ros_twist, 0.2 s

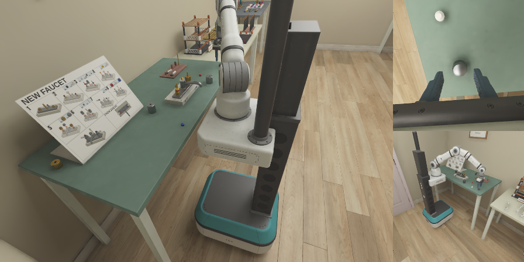R 284 -640 911, 0 -1 -100, 100 -6 0, 52. Base. Camera -87 745 1457, 31 -70 -64, -93 -35 -8

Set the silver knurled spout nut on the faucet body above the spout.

twist: {linear: {x: 0.012, y: -0.006, z: -0.039}, angular: {x: 0.00, y: 0.00, z: 0.00}}
gripper: {position: 0.044}
cmd_vel: {linear: {x: 0.000, y: 0.000}, angular: {z: 0.00}}
